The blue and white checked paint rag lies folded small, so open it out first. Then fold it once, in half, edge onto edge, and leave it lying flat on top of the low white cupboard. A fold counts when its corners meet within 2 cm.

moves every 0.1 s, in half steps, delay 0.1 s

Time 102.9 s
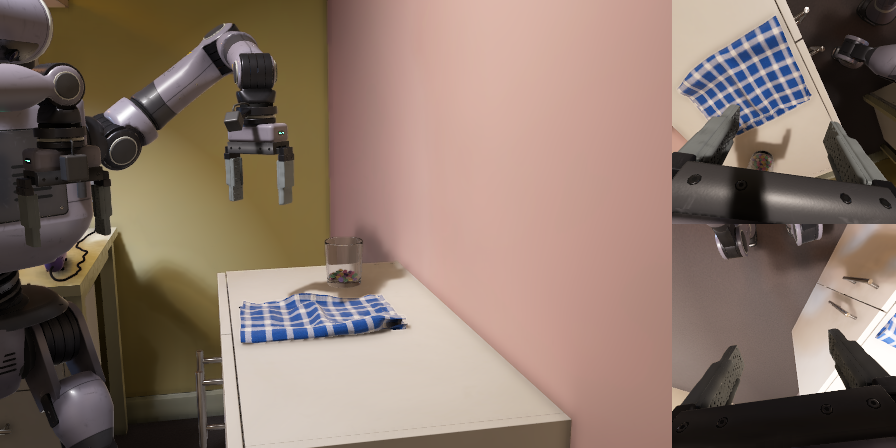C512 R402557491499600500568501573094e352505439 L466553542500600500412500548094e443484609

hold
hold
hold
hold
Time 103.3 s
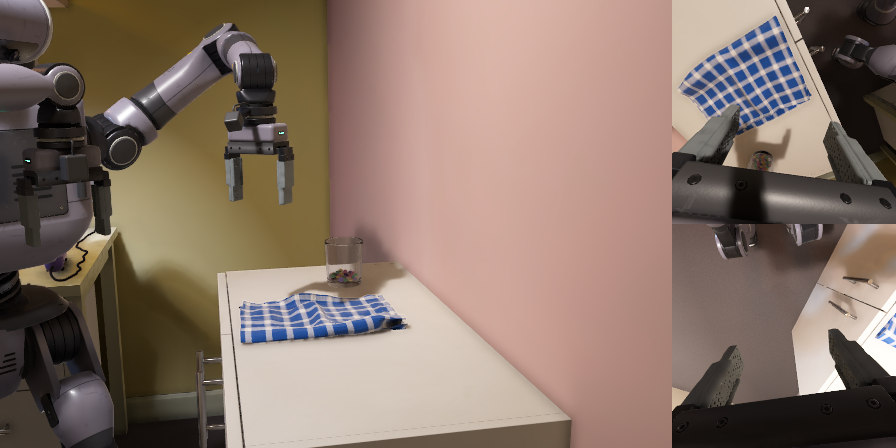C512 R402557491499600500568501573094e352505439 L466553542500600500412500547094e443484609

done
